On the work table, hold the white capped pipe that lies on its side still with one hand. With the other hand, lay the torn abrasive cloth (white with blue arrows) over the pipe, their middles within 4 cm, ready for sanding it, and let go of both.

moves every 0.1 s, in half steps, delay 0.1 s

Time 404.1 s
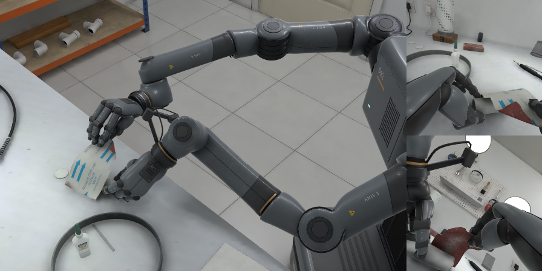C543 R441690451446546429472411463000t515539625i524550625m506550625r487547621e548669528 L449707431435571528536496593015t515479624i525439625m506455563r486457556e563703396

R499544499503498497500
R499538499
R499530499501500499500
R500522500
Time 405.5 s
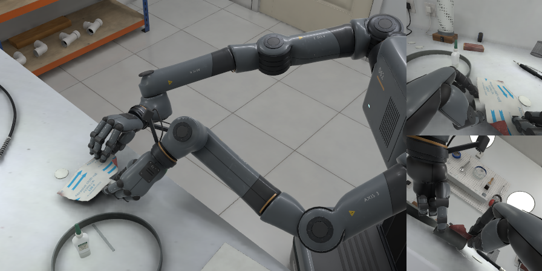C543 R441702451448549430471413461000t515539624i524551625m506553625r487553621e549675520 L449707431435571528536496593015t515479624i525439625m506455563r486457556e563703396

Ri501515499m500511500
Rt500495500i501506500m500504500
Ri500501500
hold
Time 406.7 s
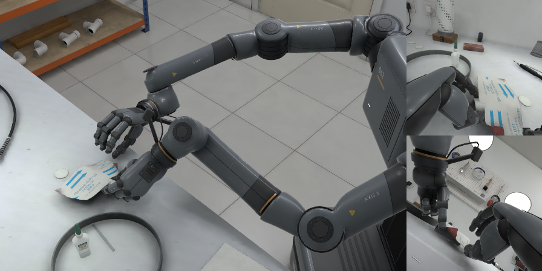C543 R445702457448549430471413461028t517524624i526569625m506569625r485569621e549673535 L449707431435571528536496593015t515479624i525439625m506455563r486457556e563702396

R543466556504506496500
R540458547504506496500
R532458536506506497500
R523466525504504496500
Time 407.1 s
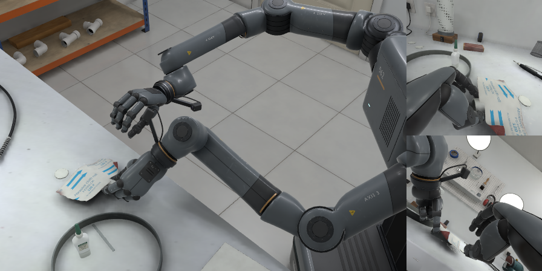C543 R455695470445553435466415460028t517524624i526569625m506569625r485569621e555666557 L449707431435571528536496593015t515479624i525439625m506455563r486457556e563702396

R511480511
R503494503
hold
hold
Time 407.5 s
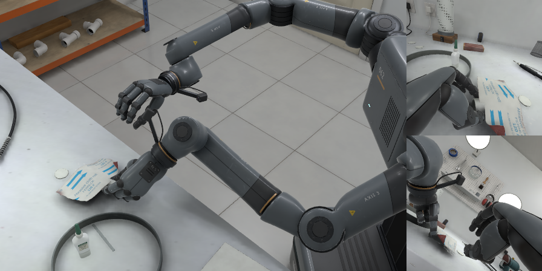C543 R458692473445554437464416459028t517524624i526569625m506569625r485569621e558662562 L449707431435571528536496593015t515479624i525439625m506455563r486457556e563702396

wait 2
L499502501t502489498i499510497m500500501r500500501
L500502503t502496499i500499499m500501505r500502504
L501502504t502504500i501488500m500501510r500501505
L502502507t502507500i502485499m500500508r500502507
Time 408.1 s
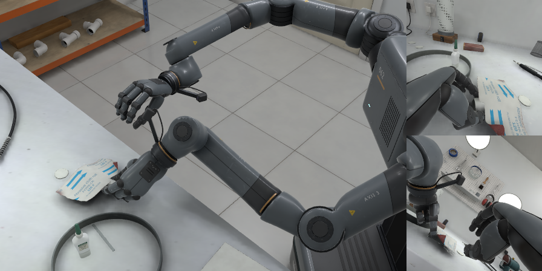C543 R457692473445554436464416459028t517524624i526569625m506569625r485569621e558662562 L450708431435571528536496593016t516478623i525436625m506456566r487458559e563702397

L502500507t501508500i502485499m500500506r500501507
L503496503t500504500i501493500m500500503
L508494497
L515492493i500501500
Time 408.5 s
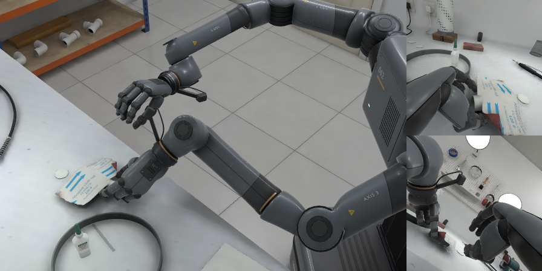C543 R457692473445554436464416459028t517524624i526569625m506569625r485569621e558662562 L450708432435571528536496593031t517486623i526421625m506456574r487460567e563703397

L524484490i500501500
L532472487
L539458482
L542446480
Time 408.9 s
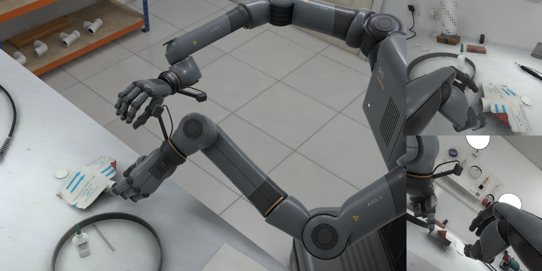C543 R457692473445554436464416459028t517524624i526569625m506569625r485569621e558662562 L456703430435571528536496593030t517486623i526422625m506456575r487460567e565704394

L538438481e504488476
L532436481e498482479
L525442485
L520452488
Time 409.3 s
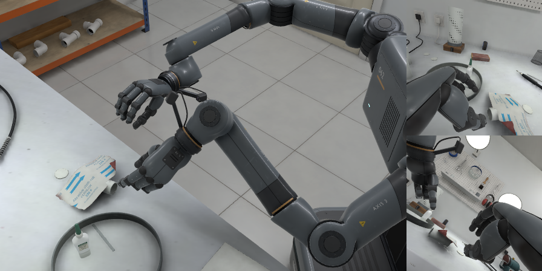C543 R457692473445554436464416459028t517524624i526569625m506569625r485569621e558662562 L464690425435571528536496593030t517486623i526422625m506456575r487460567e566702388

L513462493
L507474496
L504488499
hold
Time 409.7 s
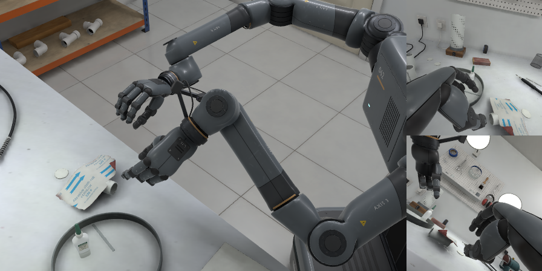C543 R457692473445554436464416459028t517524624i526569625m506569625r485569621e558662562 L466683424435571528536496593030t517486623i526422625m506456575r487460567e565700388

hold
hold
hold
hold
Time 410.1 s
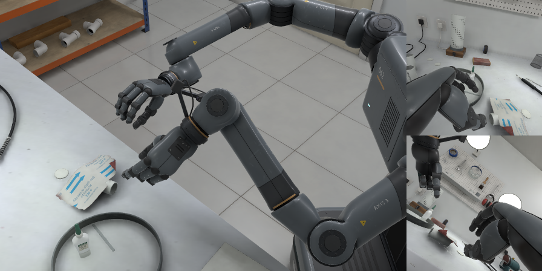C543 R457692473445554436464416459028t517524624i526569625m506569625r485569621e558662562 L466683424435571528536496593030t517486623i526422625m506456575r487460567e565700388

hold
hold
hold
hold
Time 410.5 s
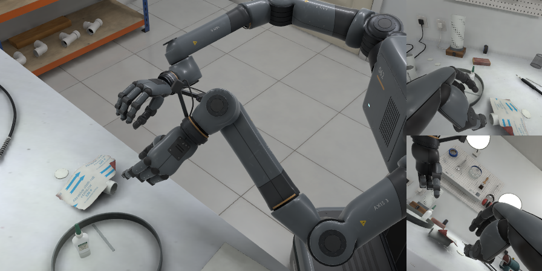C543 R457692473445554436464416459028t517524624i526569625m506569625r485569621e558662562 L466683424435571528536496593030t517486623i526422625m506456575r487460567e565700388

done
